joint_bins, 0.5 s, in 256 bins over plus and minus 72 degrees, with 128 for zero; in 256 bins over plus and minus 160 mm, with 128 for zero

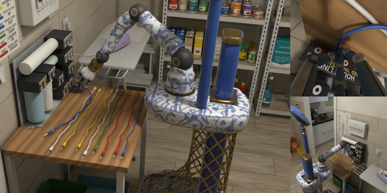R joints 31 54 19 101 10 -8 -125, 655 -133 49, 60 0 -80, -1 100 -1, 1, tips 0 -8 144, 12 -2 148, 5 2 143. Torso joints 583. Base. Camera -39 1747 1075, 14 -87 -48, -98 -18 4

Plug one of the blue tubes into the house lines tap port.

131 126 130 134 126 125 128 0 128 110 138 152 139 146 104 143 146 128 128 128 128
